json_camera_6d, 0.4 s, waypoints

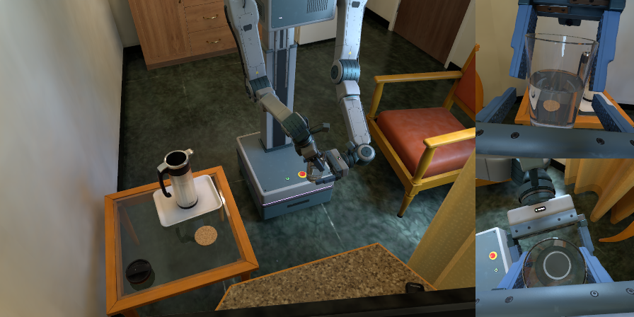R 302 9 1264, 55 57 61, 5 70 -71, 68. L 285 46 1298, -96 28 -5, -24 -68 70, 110. Camera 1692, -6 -71 -70
{"right": {"position": [0.302, 0.009, 1.264], "rotation": [0.834, -0.419, -0.359, 0.048, 0.703, -0.710], "gripper": 0.068}, "left": {"position": [0.285, 0.046, 1.298], "rotation": [-0.164, -0.680, -0.714, -0.236, -0.676, 0.698], "gripper": 0.110}}

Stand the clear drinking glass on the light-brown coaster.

{"right": {"position": [0.298, 0.009, 1.264], "rotation": [0.835, -0.403, -0.376, 0.022, 0.705, -0.709], "gripper": 0.058}, "left": {"position": [0.343, 0.033, 1.306], "rotation": [-0.163, -0.681, -0.714, -0.236, -0.676, 0.698], "gripper": 0.110}}
